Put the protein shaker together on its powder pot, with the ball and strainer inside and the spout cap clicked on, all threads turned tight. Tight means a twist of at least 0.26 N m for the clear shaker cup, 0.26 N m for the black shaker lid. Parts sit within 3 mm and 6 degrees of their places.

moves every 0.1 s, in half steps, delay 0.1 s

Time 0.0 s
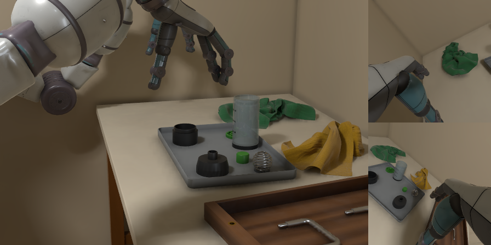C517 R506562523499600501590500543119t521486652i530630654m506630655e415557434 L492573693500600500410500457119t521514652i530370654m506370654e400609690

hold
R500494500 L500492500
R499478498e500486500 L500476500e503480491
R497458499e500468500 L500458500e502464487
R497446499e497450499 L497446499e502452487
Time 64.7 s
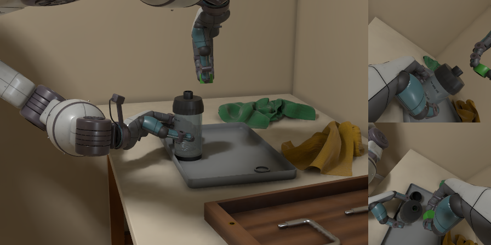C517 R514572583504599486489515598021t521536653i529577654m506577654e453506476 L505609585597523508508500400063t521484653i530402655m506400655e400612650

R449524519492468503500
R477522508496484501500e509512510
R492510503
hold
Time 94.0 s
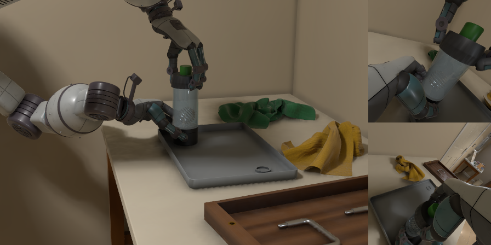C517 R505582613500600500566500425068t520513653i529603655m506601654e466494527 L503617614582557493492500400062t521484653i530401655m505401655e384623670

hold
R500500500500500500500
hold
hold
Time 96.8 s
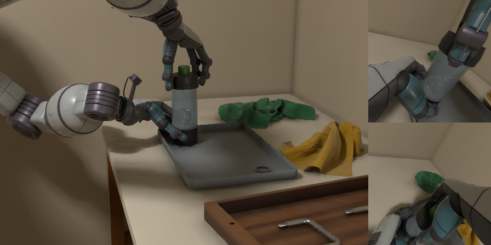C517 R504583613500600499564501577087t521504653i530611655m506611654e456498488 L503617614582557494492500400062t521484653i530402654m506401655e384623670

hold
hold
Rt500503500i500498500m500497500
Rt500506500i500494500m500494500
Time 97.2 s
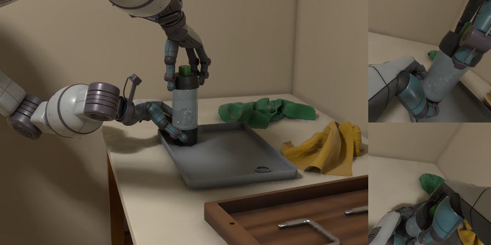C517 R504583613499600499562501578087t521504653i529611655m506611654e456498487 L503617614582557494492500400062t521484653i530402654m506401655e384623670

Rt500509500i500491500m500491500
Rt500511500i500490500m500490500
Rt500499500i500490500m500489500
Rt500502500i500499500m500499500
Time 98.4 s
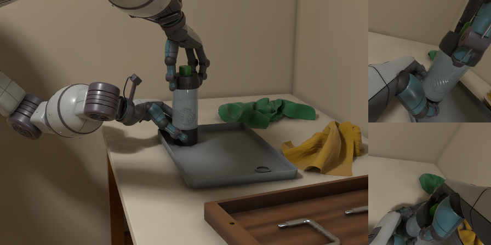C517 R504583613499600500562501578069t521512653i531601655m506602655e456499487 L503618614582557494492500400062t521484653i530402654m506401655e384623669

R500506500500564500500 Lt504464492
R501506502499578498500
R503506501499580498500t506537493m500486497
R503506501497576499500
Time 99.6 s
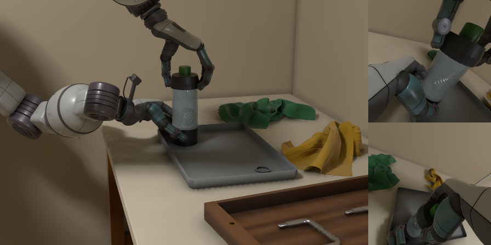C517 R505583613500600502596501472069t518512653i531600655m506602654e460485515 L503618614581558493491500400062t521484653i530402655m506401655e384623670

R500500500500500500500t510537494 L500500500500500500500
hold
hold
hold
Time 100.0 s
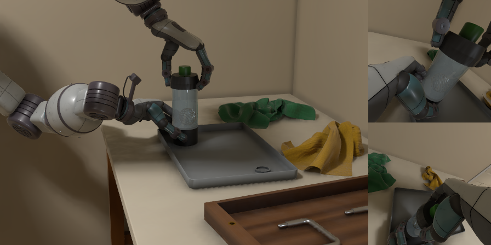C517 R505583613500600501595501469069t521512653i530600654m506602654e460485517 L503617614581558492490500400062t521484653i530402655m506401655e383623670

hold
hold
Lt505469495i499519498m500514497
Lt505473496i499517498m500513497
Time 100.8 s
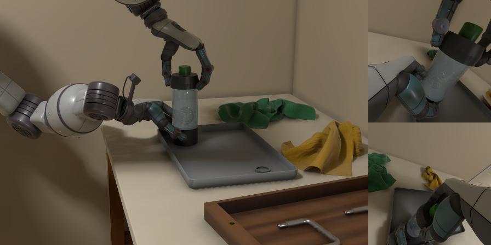C517 R505583613500600501595501468069t521512653i530600654m506602654e460485517 L503617614581558492490500400062t522484653i530401655m505401655e383623670

Lt503480498i500512499
R500502500500506500500e504508501 Lt503481498i499511499
R500502500500510500500e509518501 Lm500509498
R500502500500512500500e511522501
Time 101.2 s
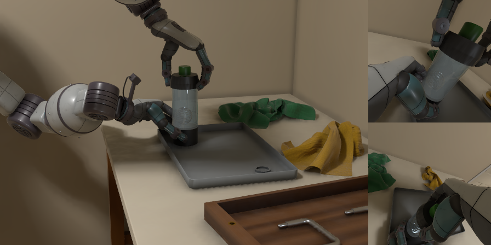C517 R505583613500600501594500467069t521512653i530600654m506602654e461486517 L503618614581558492490500400063t521485653i530401655m506401655e383623670

R500502500500512500500e511524503
R501502502501512502500t509537494i498478497m500487498
R500500500500500500500 L500500500500500500500
hold
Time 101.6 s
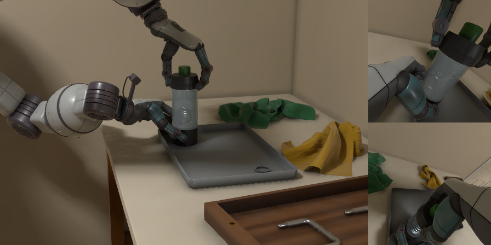C517 R505583613500600501592501462069t520512653i531600655m506602654e463489517 L503617614581558491490500401063t520484653i530401655m506401655e383623671

hold
hold
hold
Rt507535495i499479497 Lt505483498
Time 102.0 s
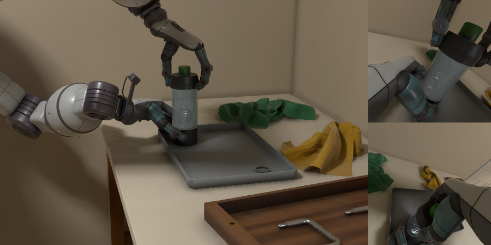C517 R505583613500600501593500464069t522512653i530601655m506602654e462489516 L503617614581558491489500401063t521484653i530401655m505401655e383623671

Rt504517499i499490499m500494499 Lt502492499i500505499m500504499
Rt500499500i500500501m500500501 Lt499500500i500499500m500500501
Ri500501500m500501500 Lt500501500m500499500
Li500499500
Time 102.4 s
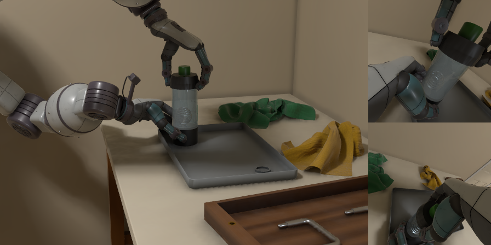C517 R505583613500600501593500464071t522511653i530601655m506602655e462489516 L503617614581558491489500401064t521485653i530400655m505400655e383623671

Rt501500500i500500499m500501500 Lt501500500m500499499
Rt501499500i500501500m500501500 Lt501501500i500499500m500499500
Rt501495500i500505500m500505500 Lt501505500i500495500m500494500
Rt500492500i500510500m500510500 Lt501509501i500490500m500491500
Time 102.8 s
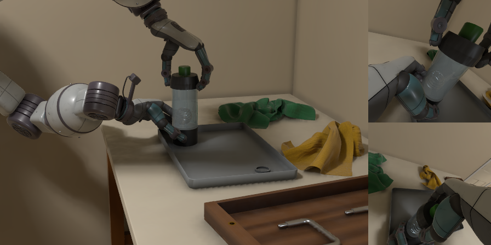C517 R505583613500600501593500463075t522509653i530604655m505605655e462489516 L503617614581558491490500401068t521487653i530398655m505398655e383623671

Rt499492500i500510500m500511500 Lt500510501i500489500m500490500
Rt499496500m500506500 Lm500493500
Rm500501500
hold
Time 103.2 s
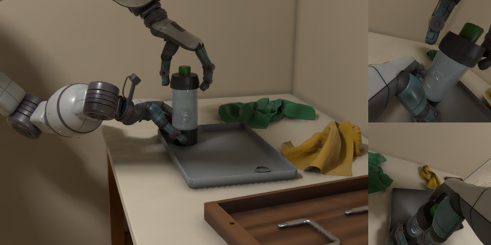C517 R505583613500600501593500463093t521501653i530614655m505615655e462489516 L503617614581558492490500401089t521497654i530387655m505388655e383623671

R500488500e501504496 L490494501
R500470500e502510487 L476482504
R497444499500498500500e497504478 L456466506
R495422497500494500500e487486475 L437450508
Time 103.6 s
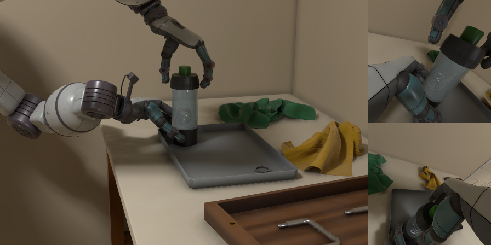C517 R505580613500600501593500463093t521501653i530614655m505615655e463490515 L501616614581558492490500401091t521498654i530387655m505387655e383624671

R490408495500486500500 L427440507
R483402493500474500500 L425432510e492496521
R480414490500468500500 L435440507e499492517
R484434489500472500500 L451450506e504490511
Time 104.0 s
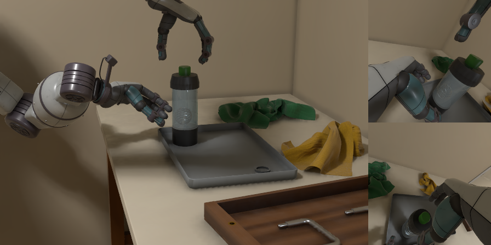C517 R503560612500600501597500476093t521501653i530614655m505615655e457484505 L485602616582557491490500401091t521498654i530387655m505387655e380623677

R489462493500482500500 L472470503
R497484499500492500500
R501498502
hold
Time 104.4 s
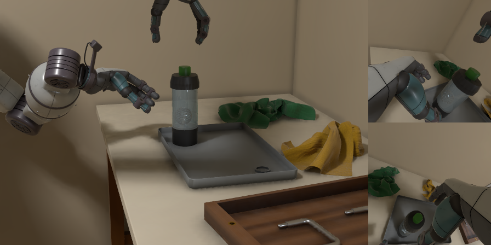C517 R501553611501600501599500487093t521501653i530614655m505615655e455483501 L479597616581557491490500401091t521498654i530387655m505387655e380623678

hold
hold
hold
hold
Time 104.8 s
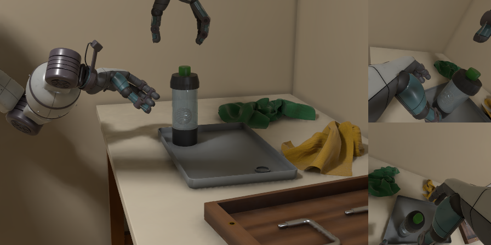C517 R501553611500600501599500487093t521501653i530614655m505615655e455483501 L480597616581558492490500401091t521498654i530387655m505387655e380623678

L500500500
hold
hold
hold
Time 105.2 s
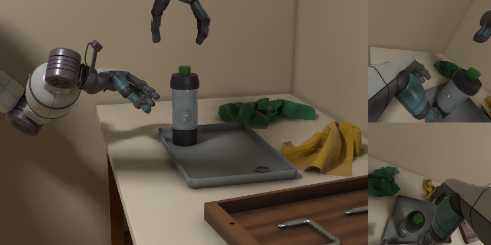C517 R501553611500600501599500487093t521501653i530614655m505615655e455483501 L480597616581558492490500401091t521498654i530387655m505387655e380623678

hold
hold
hold
hold
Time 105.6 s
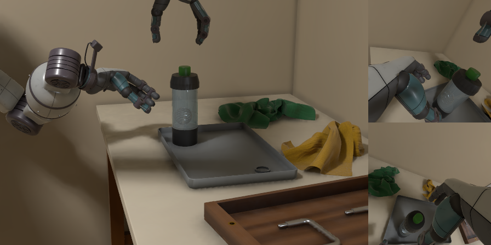C517 R501553611500600501599500487093t521501653i530614655m505615655e455483501 L480597616581558492490500401091t521498654i530387655m505387655e380623678

done
